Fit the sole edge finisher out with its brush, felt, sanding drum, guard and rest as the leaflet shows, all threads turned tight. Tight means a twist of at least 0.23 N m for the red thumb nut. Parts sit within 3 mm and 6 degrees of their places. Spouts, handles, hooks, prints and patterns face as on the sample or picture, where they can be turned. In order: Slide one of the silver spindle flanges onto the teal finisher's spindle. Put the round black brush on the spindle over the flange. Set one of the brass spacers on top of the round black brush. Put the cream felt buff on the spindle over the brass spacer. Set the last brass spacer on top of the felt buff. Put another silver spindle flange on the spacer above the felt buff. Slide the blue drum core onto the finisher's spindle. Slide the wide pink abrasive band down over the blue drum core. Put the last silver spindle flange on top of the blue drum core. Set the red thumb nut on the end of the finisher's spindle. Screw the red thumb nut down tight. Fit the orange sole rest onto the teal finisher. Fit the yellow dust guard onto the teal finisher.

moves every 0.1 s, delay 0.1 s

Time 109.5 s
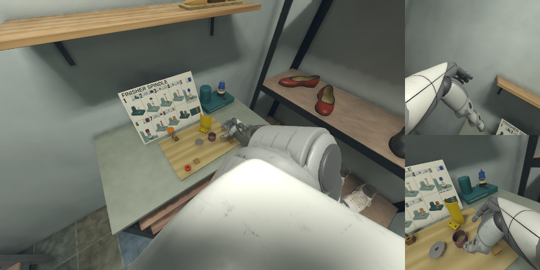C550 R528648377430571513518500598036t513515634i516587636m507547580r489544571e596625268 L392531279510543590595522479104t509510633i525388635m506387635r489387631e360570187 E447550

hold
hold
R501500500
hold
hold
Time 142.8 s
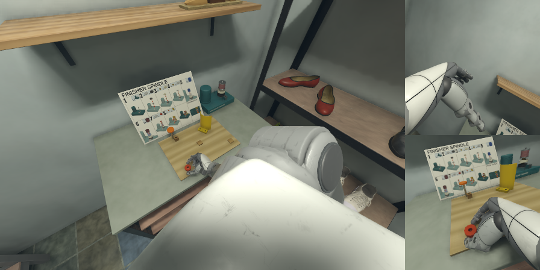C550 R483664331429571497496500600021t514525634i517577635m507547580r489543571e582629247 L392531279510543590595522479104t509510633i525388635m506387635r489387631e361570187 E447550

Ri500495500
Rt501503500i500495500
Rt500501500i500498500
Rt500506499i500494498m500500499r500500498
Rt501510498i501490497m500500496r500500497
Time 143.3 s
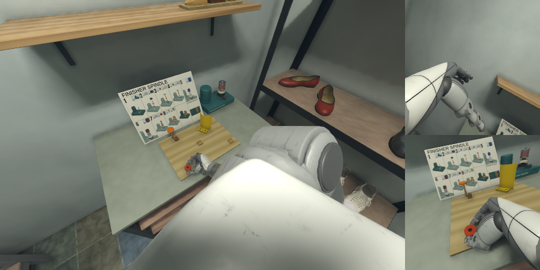C550 R483664331429571497496500600017t515527634i517573636m507547580r489543571e582629247 L392531279510543590595522479104t509510633i525388635m506387635r489387631e361570187 E447550

Rt501512497i501489497r500500497
Rt501513497m500500496r500500497
Rt501512497m500500497r500500497
Rt501511497m500500497r500500497
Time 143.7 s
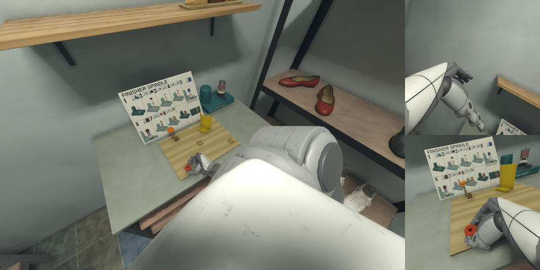C550 R483664331429571497496500600015t515528634i516572635m507547576r489543567e582629247 L392531279510543590595522479104t509510633i525388635m506387635r489387631e361570187 E447550

Rt500511497i501489497m500500497r500500497
R501494499t500511498m500500497r500501497
R501484500t501511498m500500497r500501497
R503473505t500511498m500500497r500501497
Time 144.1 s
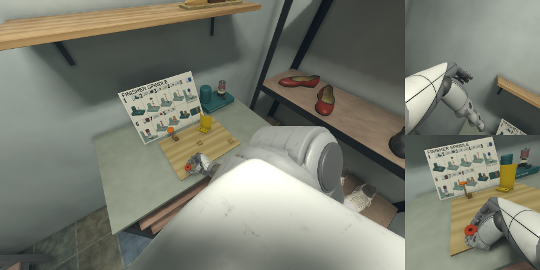C550 R483662331429571497496500600015t515528634i516572635m507547572r489544564e582629246 L392531279510543590595522479104t509510633i525388635m506387635r489387631e361570187 E447550

R506464513t500512497m500500497r500501498e499506514
R510464524500501500500t500512497m500501498e498510522
R514471535500505500500t500512497r500502499
R516479542500507500500t500512498m500501499
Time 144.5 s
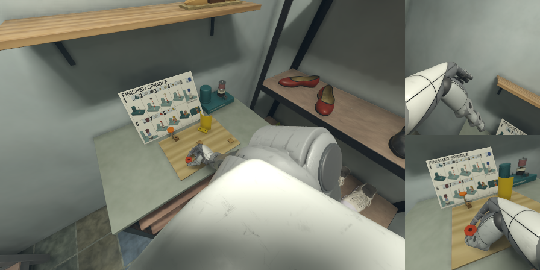C550 R486648339429571498498500600015t515528634i516572635m507548568r489545561e582633255 L392530279510543590595522479104t509510633i525388635m506387635r489387631e361570187 E447550

R517484545500507500500t500511498e504506540
R518486547500507500500t500511497e505504542
R519486548501507500500t500512497
R518485547501507500500t500512497
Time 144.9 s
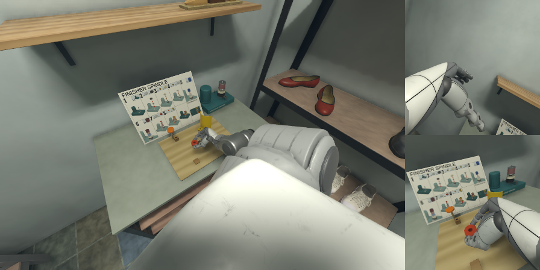C550 R493641359429571505508501600016t515528634i516572635m507548568r489547560e584635273 L392531279510543590595522479104t509510633i525388635m506387635r489387631e361570187 E447550

R518485546501507500500t500512497
R518486546500507500500t500512497e496501536
R518486546500507500500t500511497e501496538
R517486546501507500500t499511497e504492539
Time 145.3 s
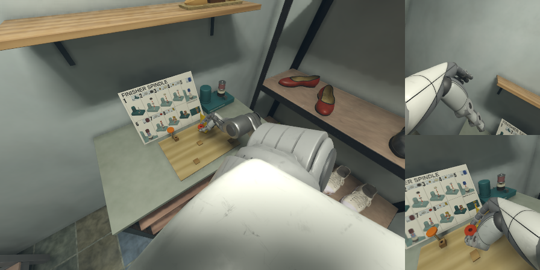C550 R501635380430571512517501598016t515528634i516572635m507548568r489547560e585634290 L393531279510543590595522479104t509510633i525388635m506387635r489387631e361570187 E447550

R517486546501507500500t499511497e501493537
R518485546501507499500t499512498e496494535
R518485546501507499500t499512498i502489498e495493534
R517486546501506500500t499512498e494492534
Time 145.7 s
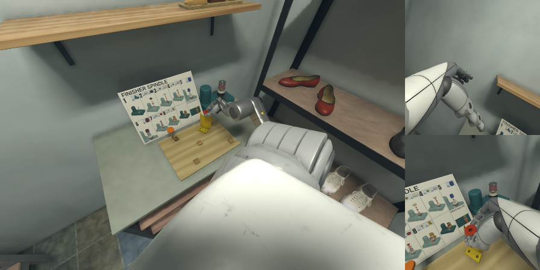C550 R509629401432571519527500596016t515528634i516572635m507548568r489547560e585630305 L393530279510543590595522479104t509510633i525388635m506387635r489387631e360570187 E447550

R518486546500506500500t499512497e494491533
R518485546500507500500t499511497e493489533
R517485545501507499500t499511497e492488532
R517485545501507499500t499511497e492488532
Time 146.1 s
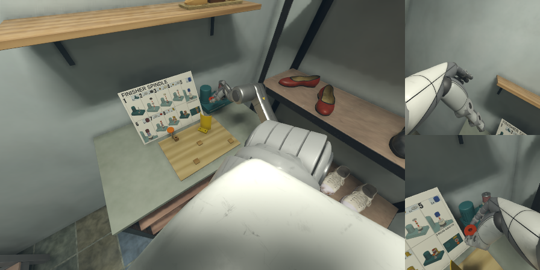C550 R517623422433570524535501594016t515528634i517572636m507548568r489547560e582625320 L393531279510543590595522479104t509510633i525388635m506387635r489387631e360570187 E447550

R517485545501507500500t499511497e491486532
R517486545501507500500t499511497e490485531
R518486546501507499500t499511498e489483532
R518486545500507499500t499511498e488482532
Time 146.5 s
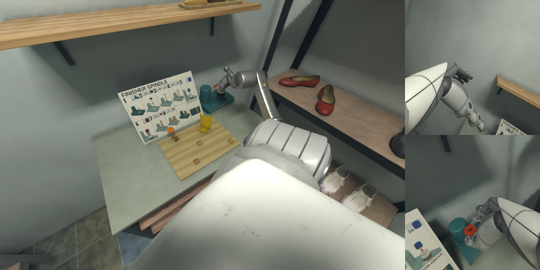C550 R525616443436570531544501590016t515528634i517572636m507548568r489547560e579618334 L393530279510543590595522479104t509510633i525388635m506387635r489387631e360570187 E447550

R517485545501507499500t499511498e487480531
R515487541501508499500t499512497e486481528
R513491535501508499500t499512497e486484523
R511498528501507500500t499512497e487489518
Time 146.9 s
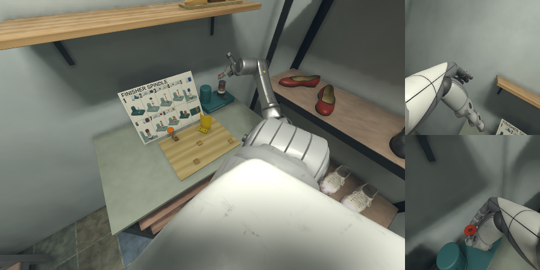C551 R533611462440571537553501585016t515528634i517572636m507548568r489547560e574609346 L393530279510543590595522479104t509510633i525388635m506387635r489387631e360570186 E447550

R509506523t499511497e489493513
R507514517t499511497e490497508
R504521510t499511497e491502503
R502523504t499511497e493506499
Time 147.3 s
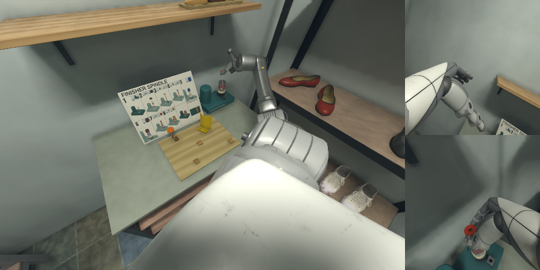C551 R537615472441570540556501583016t515528634i517572636m507548568r489547560e570607349 L393530279510543590595522479104t509510633i525388635m506387635r489387631e361570186 E447550

R501521500t499511498e494507498
R500513499t499511498e496505498
R500505498t499511498e497502500
Rt499512497
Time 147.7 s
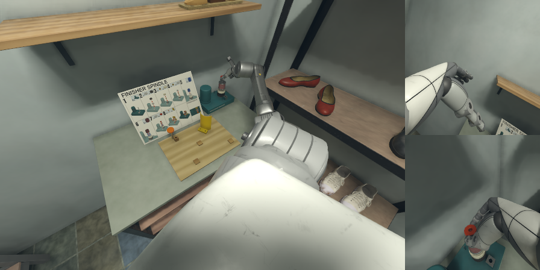C551 R537623473441570540557500582016t515528634i517572636m507548568r489547560e569610348 L393531279510543590595522479104t509510633i525388635m506387635r489387631e361570186 E447550

R500499498t499512497
Rt498512497
Rt498511497
Rt498511497
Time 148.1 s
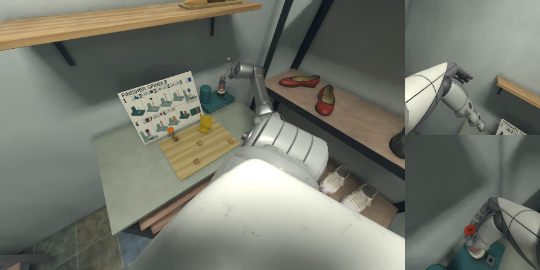C550 R537623473442570540557500582016t515528634i517572636m507548568r489547560e569610348 L393531279510543590595522479104t509510633i525388635m506387635r489387631e361570186 E447550

R500497498t498511497
R500497497t498511497
Rt498511497
Rt498511498
Rt498511498
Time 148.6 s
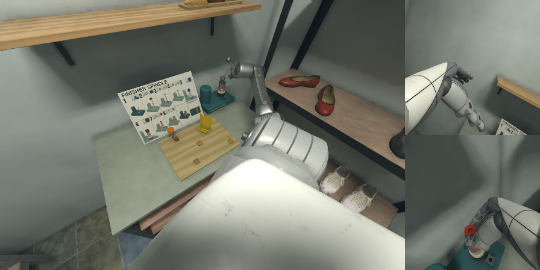C550 R537623473442571540557500582016t515528634i517572636m507548568r489547560e569610348 L393531279510543590595522479104t509510633i525388635m506387635r489387631e361570186 E447550

Rt498511498
R500500499t498512497
R501503499t498512497
R501504499t498512497
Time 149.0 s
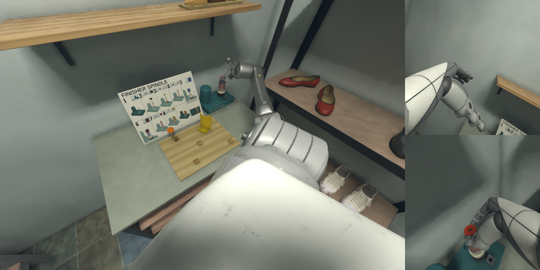C550 R537624473442570540557500582016t515528634i517572636m507548568r489547560e569610348 L393531279510543590595522479104t509510633i525388635m506387635r489387631e361570186 E447550

R501504499t498511497
R500503499t498511497
R500501498t498511497
Rt498512497
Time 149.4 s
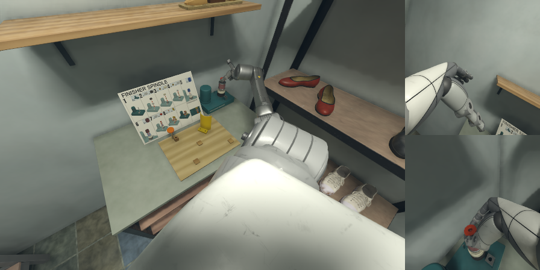C550 R537625473442570540557500582016t515528634i517572636m507548568r489547560e569611348 L393531279510543590595522479104t509510633i525388635m506387635r489387631e361570186 E447550

Rt498512497
R500500499t498511498
R500499499t498511498
Rt498511498
Rt498512497
Rt498512497
Rt498512497
Rt498511497
R500499499t499507498i501493498
Rt500501500i500499500
Rt500499500i500501500
hold
Ri500501500
Rt500499500i500501500
Rt499497500i500504500
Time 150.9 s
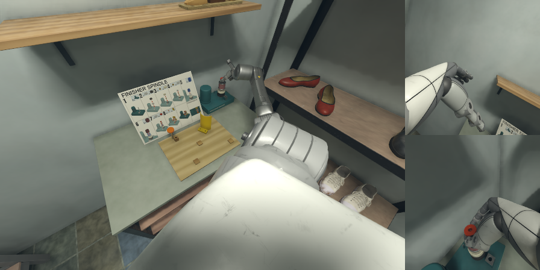C550 R537625473442571540557500582019t514526634i517573636m507548568r489547560e569610348 L393531279510543590595522479104t509510633i525388635m506387635r489387631e361570186 E447550

Rt499496500i500503500
Rt500498500i500503500m500499502r500499502
Rt500501500m500499506r500498505
Rm500498508r500497507
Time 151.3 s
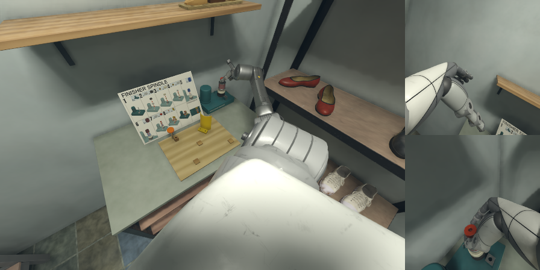C550 R537625473442570540557500582023t514523634i517577636m507547570r489545563e569610348 L393531279510543590595522479104t509510633i525388635m506387635r489387631e361570186 E447550

Rm500499508r500498507
Rm500500506r500499505
Rm500501504r500500504
hold
